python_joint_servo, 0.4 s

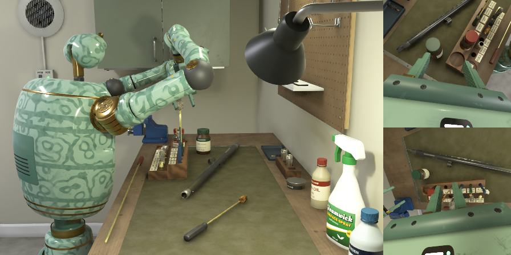R joints 142 55 -89 116 -115 125 -121, 427 -246 1222, 37 0 -93, -61 -76 -24, 24. L joints 102 6 -65 41 -109 116 66, 602 -1 1117, -18 -61 -77, -91 40 -11, 72. Torso joints 287. Base. Camera -645 -1377 1397, 67 71 -20, 73 -69 -1
right.servo_j([2.473, 0.968, -1.561, 2.023, -2.015, 2.183, -2.110])
right.gripper.move(0.024)
left.servo_j([1.786, 0.113, -1.135, 0.718, -1.896, 2.023, 1.148])
left.gripper.move(0.072)
torso.move(0.287)
base.move(0.000, 0.000, 0.000)

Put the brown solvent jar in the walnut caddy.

left.servo_j([1.650, 0.085, -1.040, 0.787, -1.953, 1.734, 1.639])
